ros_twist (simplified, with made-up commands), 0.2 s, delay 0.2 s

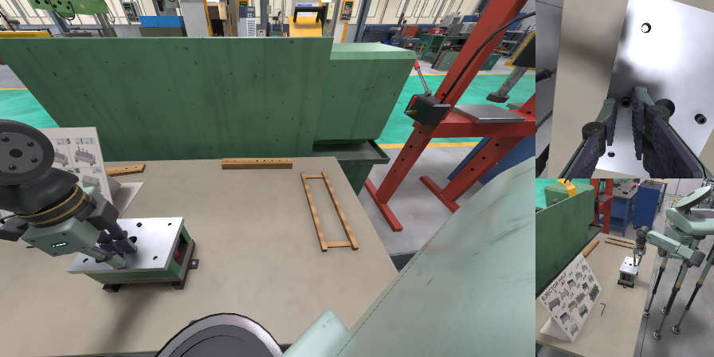R 523 103 154, 0 0 -100, 95 -33 0, 15. Base. Camera 224 -48 504, 61 -42 -67, -57 -82 0

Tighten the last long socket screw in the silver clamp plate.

twist: {linear: {x: 0.000, y: 0.000, z: 0.000}, angular: {x: 0.00, y: 0.00, z: 0.02}}
gripper: {position: 0.015}
cmd_vel: {linear: {x: 0.000, y: 0.000}, angular: {z: 0.00}}
